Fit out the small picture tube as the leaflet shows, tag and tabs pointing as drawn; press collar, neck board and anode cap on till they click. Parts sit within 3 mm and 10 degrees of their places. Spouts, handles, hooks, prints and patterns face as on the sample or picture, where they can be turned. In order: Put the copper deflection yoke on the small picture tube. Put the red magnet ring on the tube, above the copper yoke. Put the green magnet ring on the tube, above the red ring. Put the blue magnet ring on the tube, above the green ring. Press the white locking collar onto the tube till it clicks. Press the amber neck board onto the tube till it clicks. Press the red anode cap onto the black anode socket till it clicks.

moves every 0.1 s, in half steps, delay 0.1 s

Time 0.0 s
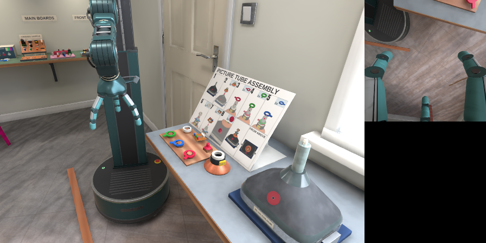C527 R442583423500600500520500402148t500416653i573542653m427542653e431500466

hold
R500502496498500500500t500506500i495497500m505497500
R500506490492500498500t500512500i490494500m510494500
R497512484484504497500t500511500i490494500m510494500
R493518478476508495500t500509500i491495500m509495500
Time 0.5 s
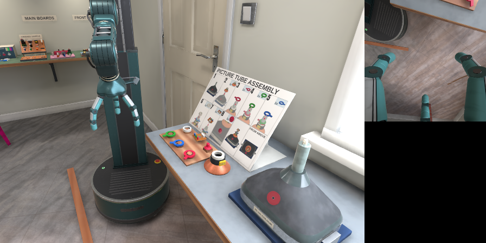C527 R442585421501600494519494402131t500426653i564537653m436537653e430505468

R491516472472514493500t500506500i491495500m509495500
R489514472472520491500t500505500i491495500m509495500
R483510481476528491500t500505500i491495500m509495500
R480508499484536493500t500507500i491495500m509495500
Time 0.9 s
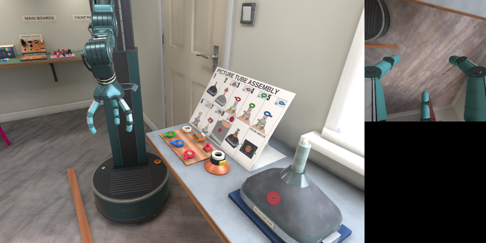C527 R440588416505597476506476403113t500433653i555532653m445532653e427513475

R476508515492542492500t500508500i490495500m509495500
R471506527496546490500t500508500i490494500m510494500
R469504535500548488500t500508500i491495500m509495500
R467504539502548488500t500508500i496498500m504498500
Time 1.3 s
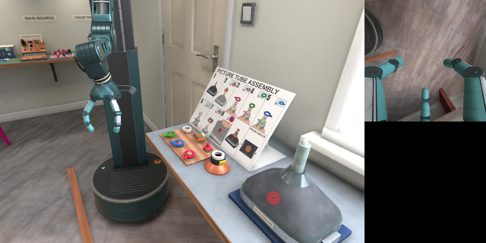C527 R434589419502595469473471408090t500442653i544525653m456526653e421522485

R467504539502546490500t500508500i497498500m503498500
R467504541502546490500t500508500
R467502543504548490500t500503500i492496499m508496499
R463502545504548490500t500513498i481489495m520489495
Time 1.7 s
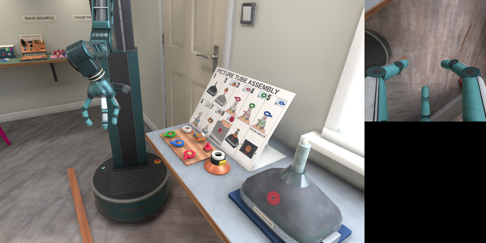C527 R426589429498596471437477426076t500452653i539523653m461523653e415531499

R462500551504546490500t500503499i498499499m502499499
R460500555506546490500t500501500i506503501m494503501
R460500561508548492500
R458500565508548492500
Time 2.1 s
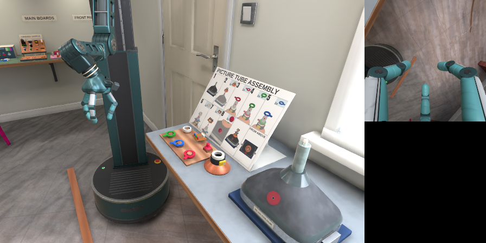C527 R419589439496597475416484449068t500456652i536521652m464521652e413534508

R456500571508546492500t500499500
R454500576508546494500
R457500579510548496500
R457498581510548496500
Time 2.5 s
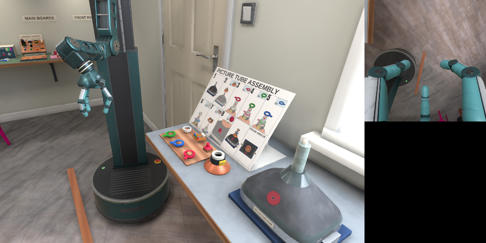C527 R408589458494599484401492485074t500454652i539523653m461523653e412538527

R459498583510546496500
R461498585512546496500
R465498585512548496500
R467496581508548498500
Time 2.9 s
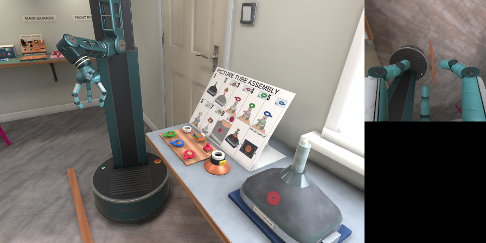C527 R400589474494600493401495516074t500454652i539523653m461523653e416538537

R468496571506544498500
R468494563504536498500
R469494547502524500500
R477496531500512502500
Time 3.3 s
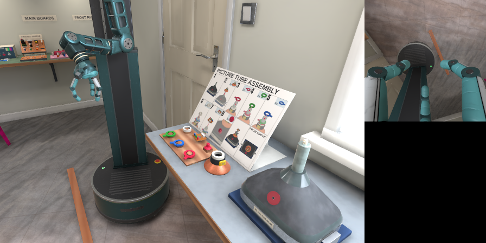C527 R392587490495600498411497546074t500454652i539523653m461523653e426537545

R487498516
R494500506
hold
R500500500
hold
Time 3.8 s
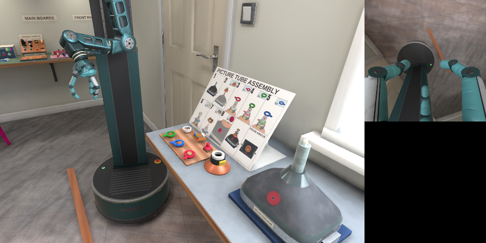C527 R390587493495600498412496547074t500454652i539523653m461523653e427537545

B503500502
B510500508
B520500516
B531501524
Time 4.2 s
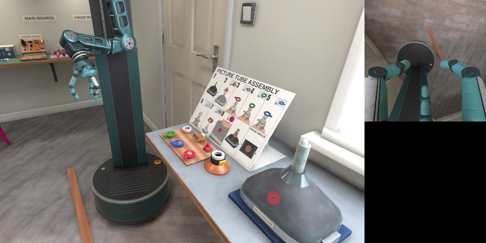C527 R392587489495600497411497545074t500454652i539523653m461523653e428537542

B540501532
B548502537
B555502542
B561503546
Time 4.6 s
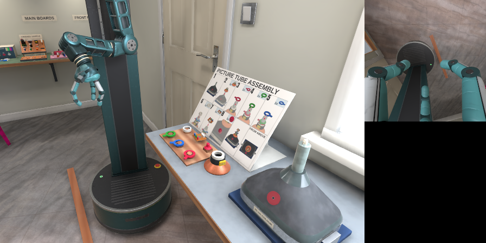C527 R403587470495600497407496537074t500454652i539523653m461523653e432537530

B565503550
B567503552
B568503552
B567503552
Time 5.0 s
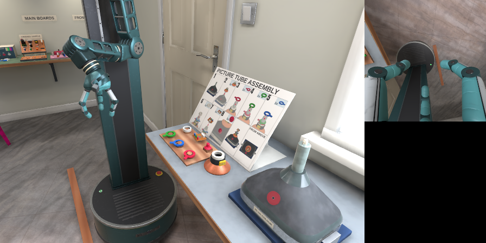C527 R426587439495600497402496520074t500454652i539523653m461523653e447537500

B565503550
R502500502 B561503547
B556503543
B549502537
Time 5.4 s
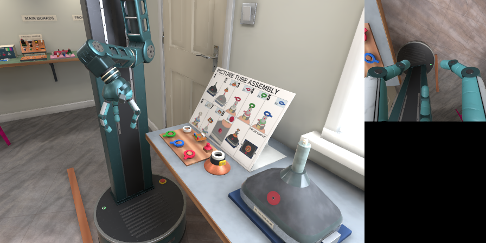C527 R448587419496600496400496507074t500454652i539523653m461523653e458537484

B541502530
B532501524
R496498504 B523501516
B513501509
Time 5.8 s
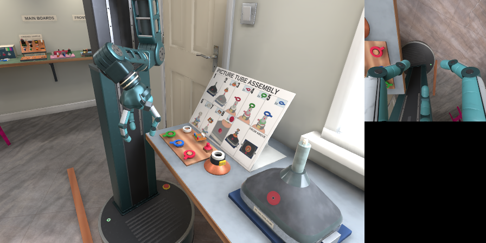C527 R464588406496600496400496498074t500454652i539523653m461523653e469537472

B504501505
B500501507
B500501514
B501501523
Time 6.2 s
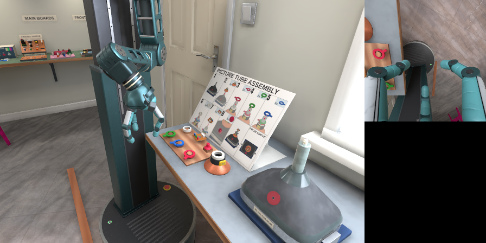C527 R466587405496600496400496497074t500454652i539523653m461523653e471537469

B502501530
B503501537
B503501543
B503501548
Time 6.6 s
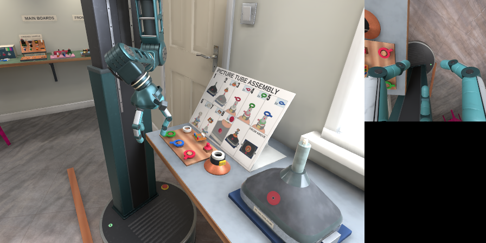C527 R473587406497600495401496487074t500454652i539523653m461523653e472537470

B504501554
B504501560
R502500500 B504501565
B505501569
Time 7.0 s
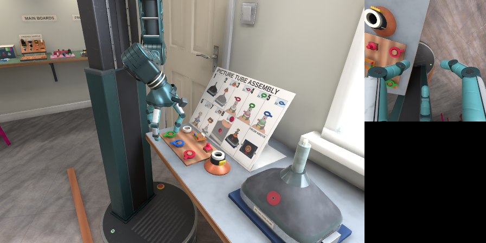C527 R485587409498600495405496470074t500454652i539523653m461523653e473537472

B505501573
B505501576
B505501579
B506501581
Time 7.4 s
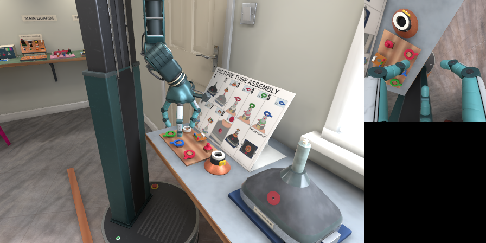C527 R499587416499600494414496449074t500454652i539523653m461523653e473537475

B506501582
B505501583
B505501583
B505501582
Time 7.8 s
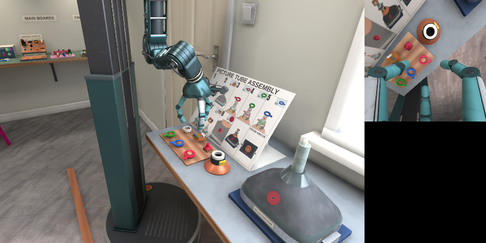C527 R515587430500600494431496427074t500454652i539523653m461523653e473537479

B505501581
B505501579
B505502577
B504502573
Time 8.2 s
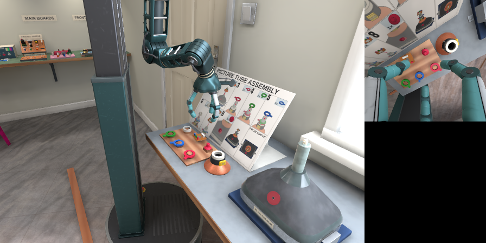C527 R524587444502600494451496413074t500454652i539523653m461523653e472537482

B504502568
B504502564
B504502559
B503502553
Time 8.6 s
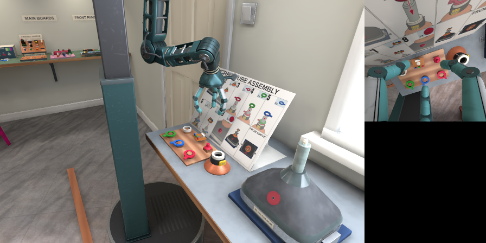C527 R529587456503600495467496406074t500454652i539523653m461523653e471537483

B502502548
B502502542
B502502536
B501502528
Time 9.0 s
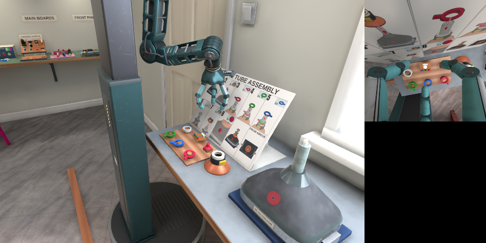C527 R531587465503600495481496402074t500454652i539523653m461523653e470537485

B500502520
B500502514
R500500498
hold
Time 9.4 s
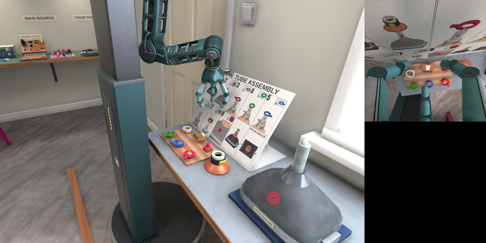C527 R531587469504600496486496401074t500454652i539523653m461523653e469537485

hold
hold
B500500502
B498500509
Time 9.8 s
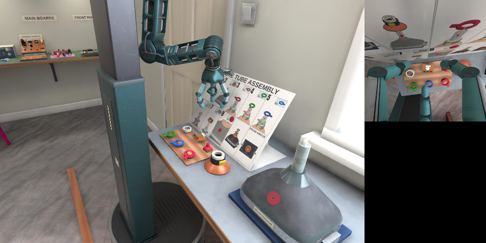C527 R531587469504600496486496401074t500454652i539523653m461523653e469537485

B495500519
B492500532
B489500544
B486499553
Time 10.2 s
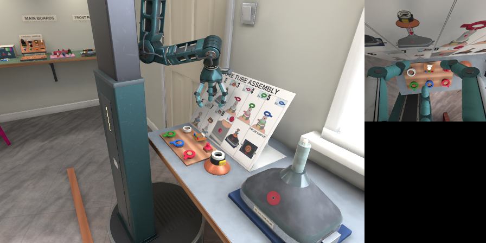C527 R529587472504600496494496400074t500454652i539523653m461523653e465537483

B484499562
R498500502 B483499570
B481498577
B480498582
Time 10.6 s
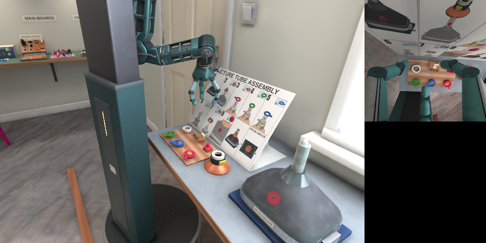C527 R520587480505600497512496401074t500454652i539523653m461523653e456537479

B479498584
B478498585
B478498586
B478498585
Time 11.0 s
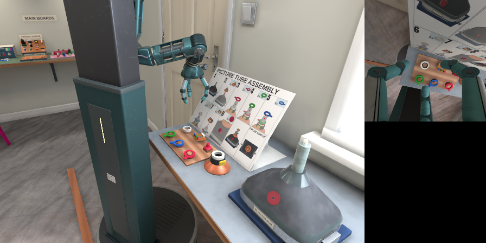C527 R508587486505600498535496407074t500454652i539523653m461523653e446537470

B479498581
R502500500 B480498576
B482498569
B484498561
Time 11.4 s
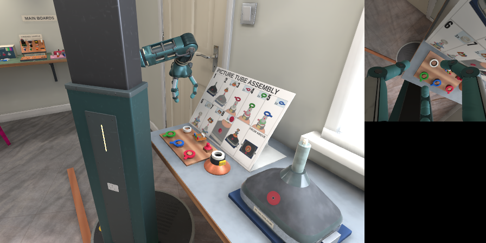C527 R496587490506600499555496417074t500454652i539523653m461523653e439537461

B487498552
B489498541
B491499530
R502500500 B494499519
